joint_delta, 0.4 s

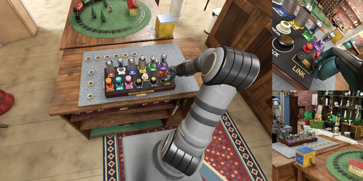R joints 39 28 16 116 62 7 -83, 496 -145 89, -1 0 -100, 100 -6 -1, 19, tips 11 22 104, 18 54 105, 4 52 105. Torso joints 519. Base. Head -9 56. Camera 9 147 724, 55 -8 -83, -15 -99 0

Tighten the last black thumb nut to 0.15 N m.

R279492397499913190581485t504511498i499494498m500496498 T501 B500500500
